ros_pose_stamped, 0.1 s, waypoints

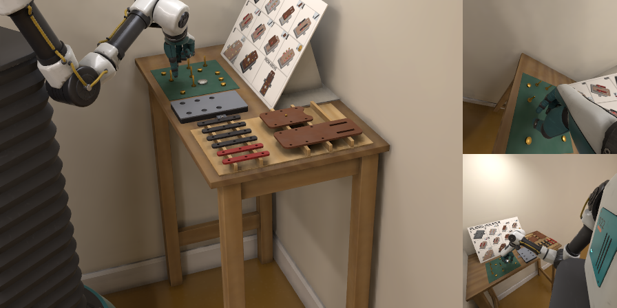R 502 -201 49, 0 0 -100, 81 58 0, 2, tips 15 34 123, 16 59 125, 6 44 74, -10 40 66, -21 39 59. Base. Camera -893 -1463 851, 69 53 -50, 60 -80 -4
pose: {position: {x: 0.5021, y: -0.2005, z: 0.0487}, orientation: {x: 0.458, y: 0.889, z: -0.001, w: 0.000}}
gripper: {position: 0.0024}
thumb: {thumb_x: 0.0147, thumb_y: 0.0340, thumb_z: 0.1235}
index: {index_x: 0.0157, index_y: 0.0591, index_z: 0.1250}
middle: {middle_x: 0.0061, middle_y: 0.0437, middle_z: 0.0742}
ring: {ring_x: -0.0098, ring_y: 0.0402, ring_z: 0.0656}
little: {little_x: -0.0215, little_y: 0.0393, little_z: 0.0592}
base: {forward: 0.0000, left: 0.0000, turn_left: 0.000}

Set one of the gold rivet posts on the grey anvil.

pose: {position: {x: 0.5028, y: -0.2000, z: 0.0494}, orientation: {x: 0.458, y: 0.889, z: -0.001, w: 0.000}}
gripper: {position: 0.0059}
thumb: {thumb_x: 0.0145, thumb_y: 0.0316, thumb_z: 0.1240}
index: {index_x: 0.0150, index_y: 0.0617, index_z: 0.1256}
middle: {middle_x: 0.0060, middle_y: 0.0436, middle_z: 0.0747}
ring: {ring_x: -0.0097, ring_y: 0.0403, ring_z: 0.0658}
little: {little_x: -0.0213, little_y: 0.0393, little_z: 0.0596}
base: {forward: 0.0000, left: 0.0003, turn_left: 0.001}
